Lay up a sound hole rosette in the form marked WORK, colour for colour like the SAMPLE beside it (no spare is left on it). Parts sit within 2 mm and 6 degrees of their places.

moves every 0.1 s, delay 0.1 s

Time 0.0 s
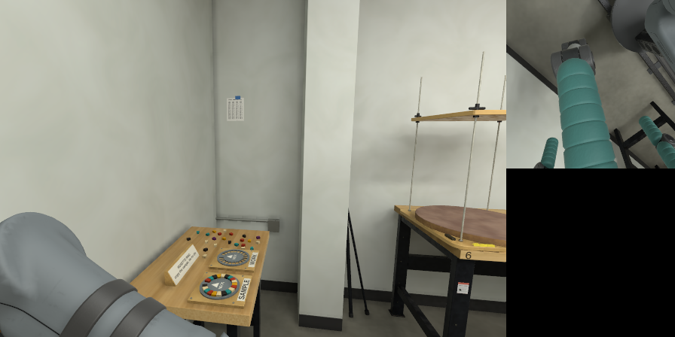C508 R457602291500600500599500484128e505560279 E509508

hold
R500498500
R500493500e500493500
R500487500e501485500
R500480500e500480500
R500475500e497479500
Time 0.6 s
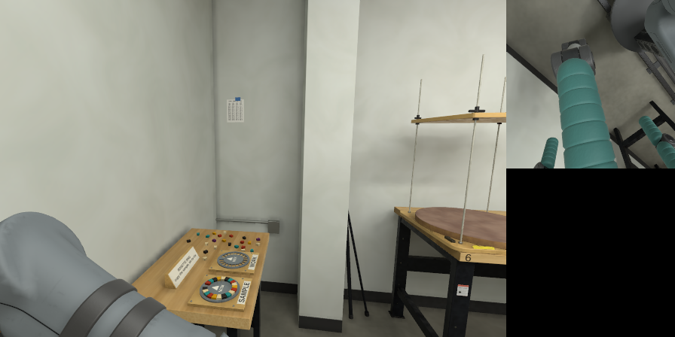C508 R457601291500600500599500484128e505560279 E509508

R500473500e495479499
R500476500e497480499
R500480500e499480500
R500481500e499480500
R500480500e499480500
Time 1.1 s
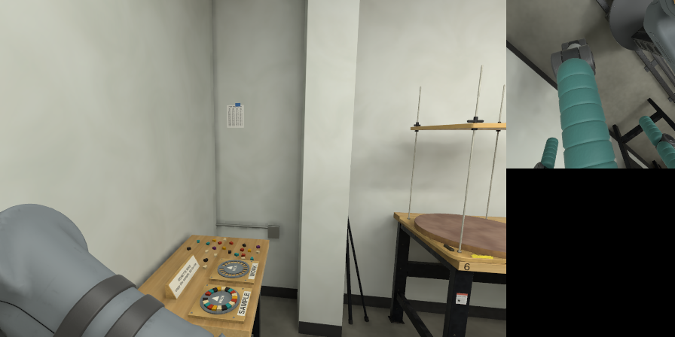C508 R457600291500600500599500484128e504562279 E509508

R499479500e499480500
R500480500e500479500
R500480500e500479500
R500480500e501479500
R500479500e500479500
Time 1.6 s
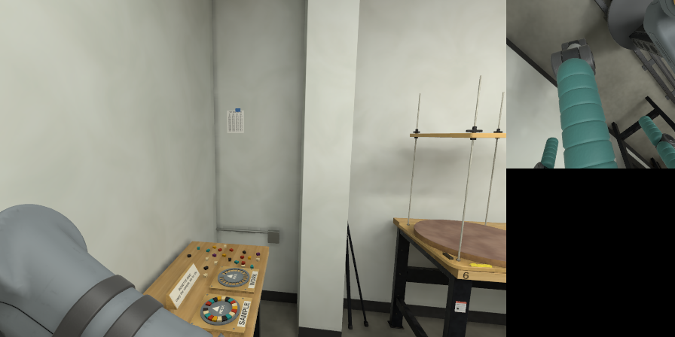C508 R457600291500600500599500484128e503562279 E509508

R500480500e500480500
R500483500e503480501
R500489500e506482501
hold
hold
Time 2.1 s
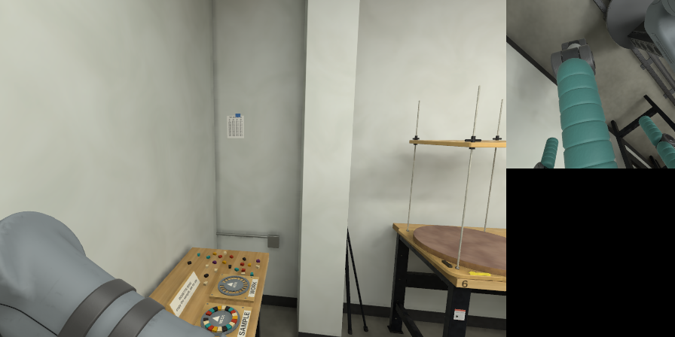C508 R457602291500600500599500484128e505560279 E509508

hold
hold
hold
hold
B502500502
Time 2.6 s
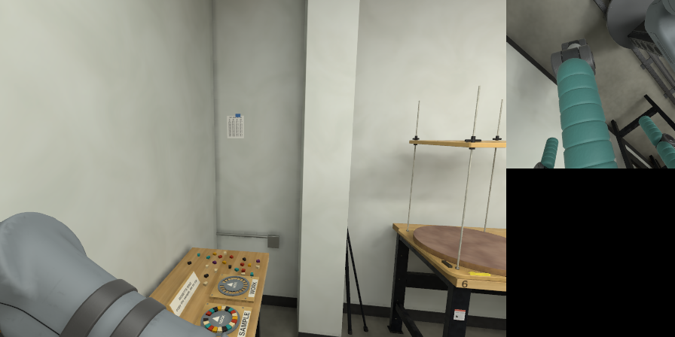C508 R457602291500600500599500484128e505560279 E509508

B505500505
B508500508
B511500510
B514500512
B516500515
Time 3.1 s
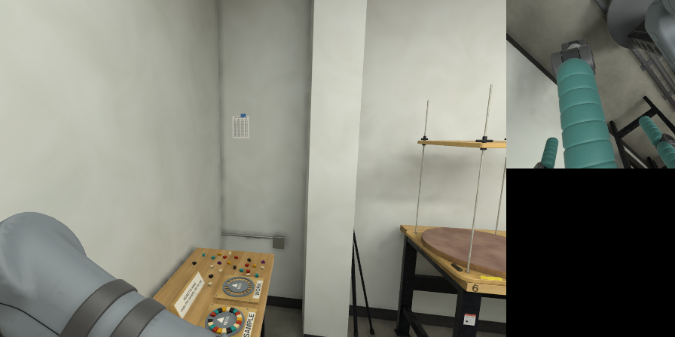C508 R457602291500600500599500484128e505560279 E509508

B518499517
B521499519
B524499522
B527498524
B530497526
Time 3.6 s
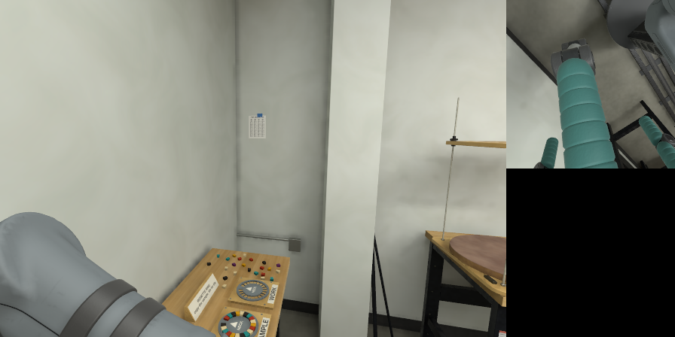C508 R457602291500600500599500484128e505560278 E509508

B533496528
B535495530
B538494532
B541493534
B544491535
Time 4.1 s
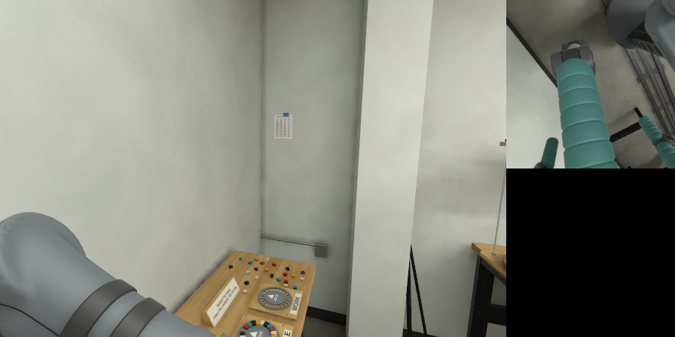C508 R457602291500600500599500484128e505560278 E509508

B547489537
B549487539
B551485541
B553483542
B556480543
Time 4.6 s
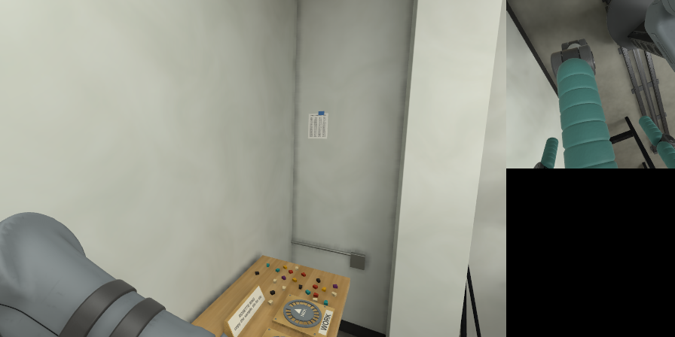C508 R457602291500600500599500484128e504560277 E509508

B557477544
B558474545
B560472546
B561469547
B561465548
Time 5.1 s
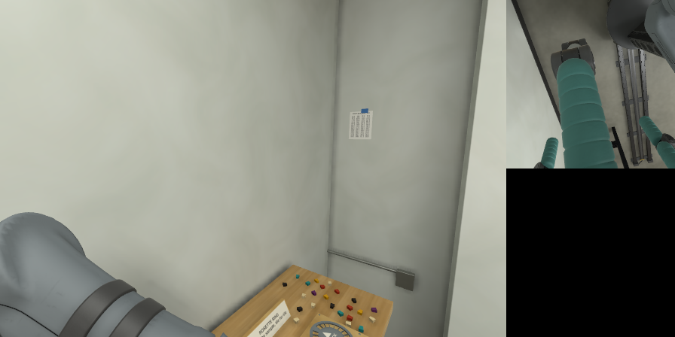C508 R457602291500600500599500484128e505560279 E509508

B561462549
B560459550
B559456550
B559454550
B558451550
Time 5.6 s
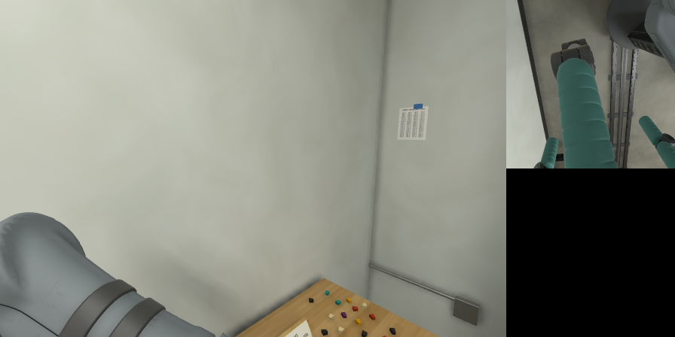C508 R457602291500600500599500484128e503560277 E509508

B555449550
B553447550
B550445549
B548444549
B546443549
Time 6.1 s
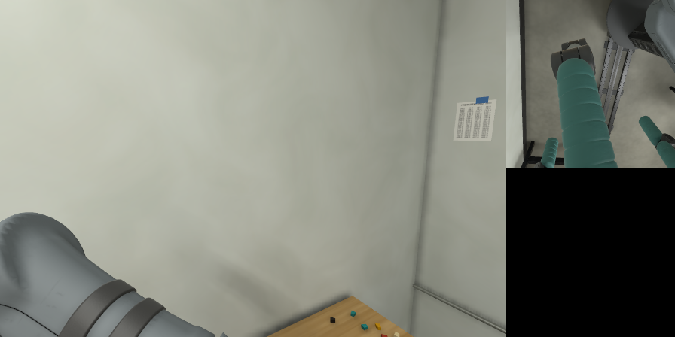C508 R457602291500600500599500484128e505560279 E509508

B542442549
B539442548
B536442547
B533442546
B530443545
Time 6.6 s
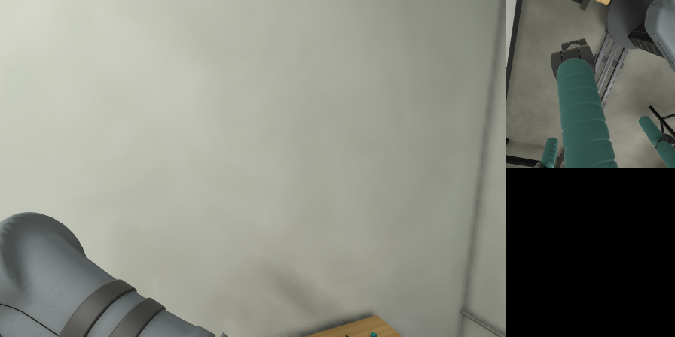C508 R457602291500600500599500484128e502560279 E509508

B527444544
B524445542
B521447541
B519449540
B516452539
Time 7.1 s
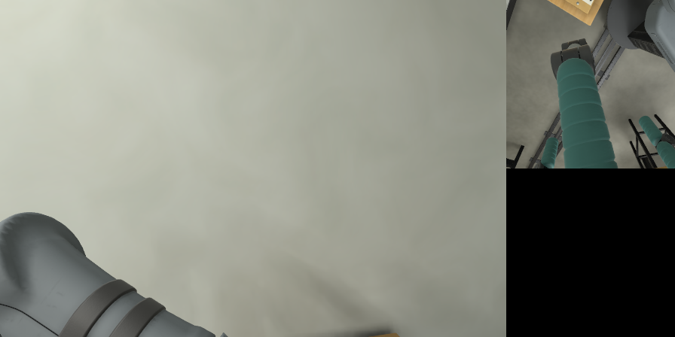C508 R457602291500600500599500484128e502560279 E509508

B513454537
B511456535
B510458533
B508461531
B506465529
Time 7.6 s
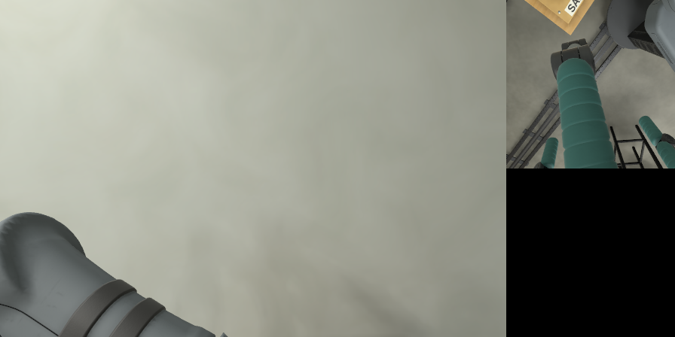C508 R457602291500600500599500484128e503560280 E509508

B505468527
B504470525
B503473523
B503476521
B502479519
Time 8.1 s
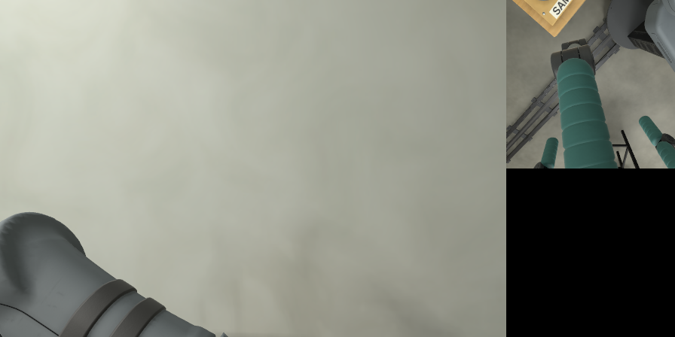C508 R457602291500600500599500484128e504560280 E509508

B500481516
B501484514
B501487511
B500490509
B500493507
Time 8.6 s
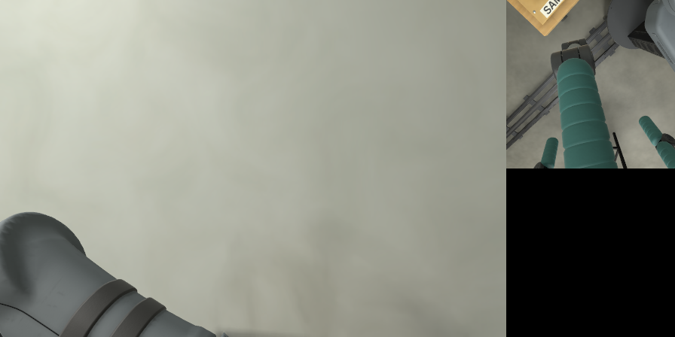C508 R457602291500600500599500484128e505560279 E509508

B500496504
hold
hold
hold
hold
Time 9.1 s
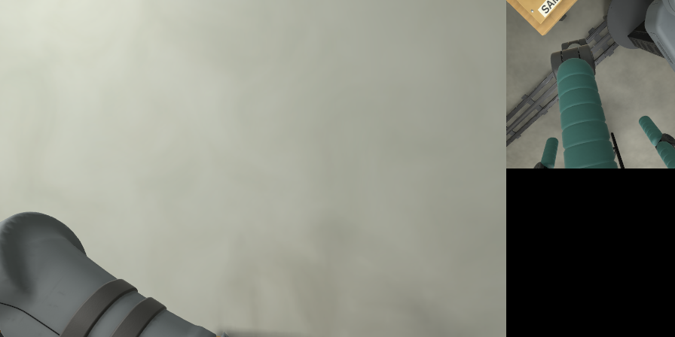C508 R457602291500600500599500484128e505560279 E509508

hold
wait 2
E499501
E490515
E473543
E451577
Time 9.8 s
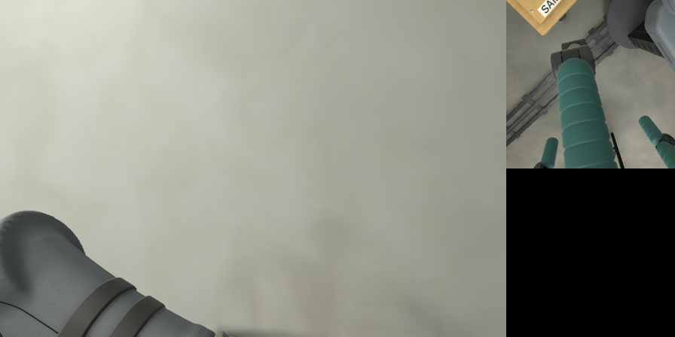C510 R456601290500600500599500486128e504559279 E508510

E432606
E421624
E421625
E430610
E449581
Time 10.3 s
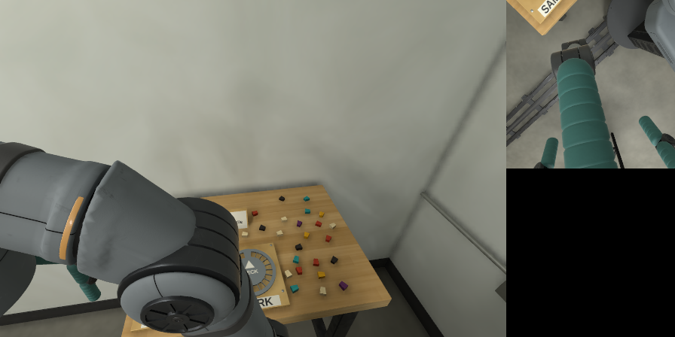C540 R437587273500600500598500519128e485546278 E489540

hold
hold
hold
hold
hold
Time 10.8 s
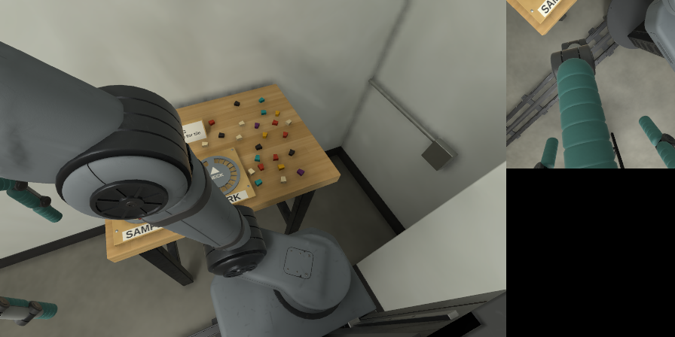C556 R429581264500600500593500536128e476539278 E478556

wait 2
R502504507
R505508516500501500500
R509514529
R512519539500501500500
R514521543
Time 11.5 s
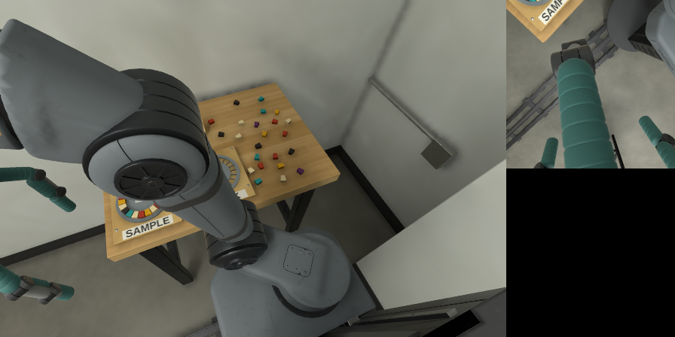C556 R432586273500600500594500535128e485538286 E478556

R514521542
R514521542500501500500
R513521542
R513521543500501500500
R514521543
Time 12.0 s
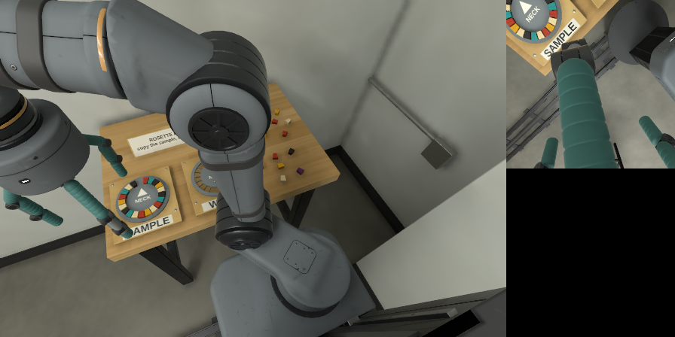C556 R439598297500600499594500534128e497537297 E478556

R514522542
R513522542501501500500
R513521542
R513521542501501500500
R514521542
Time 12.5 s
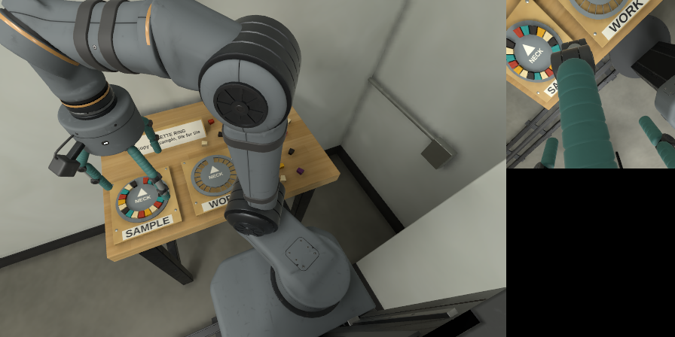C556 R446609318500600499594500533128e502537302 E478556

R514521542500501500500
R513521542
R513522542501501500500
R513521541
R512519539501501501500
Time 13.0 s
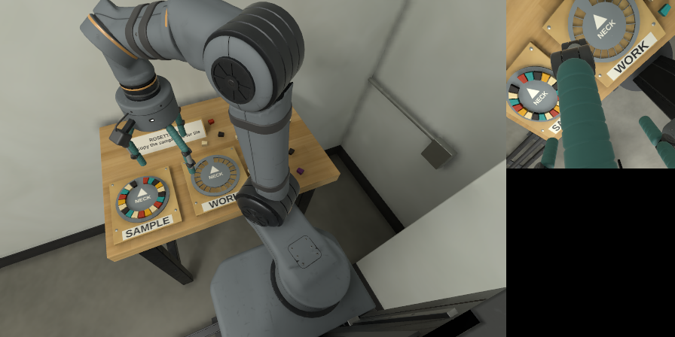C556 R454621341501600499595500532128e502538311 E478556

R509514530501501501500
R506509518
R502504508501501500500
hold
hold
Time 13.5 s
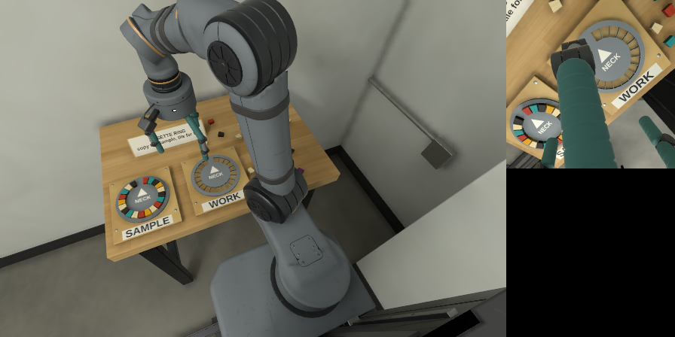C556 R458628355500600499595500530128e501539318 E478556

hold
R501500504500503500460
R503502510500506500460
R508509523500509500460
R512517535500511500460
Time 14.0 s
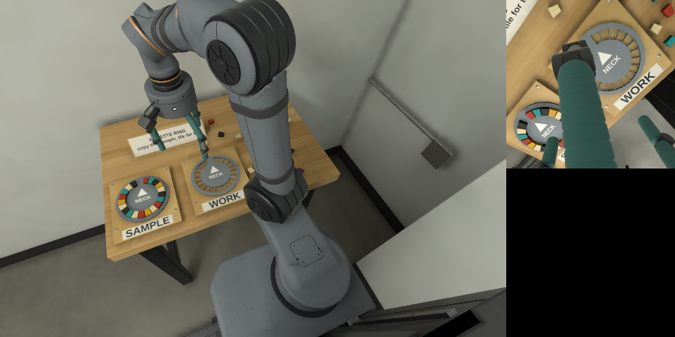C556 R458628357500600500597500526123e501539320 E478556

R513522540500511500460
R512523539500510500460
R512523538501510501460
R513524538501510501460
R513525539501510500462
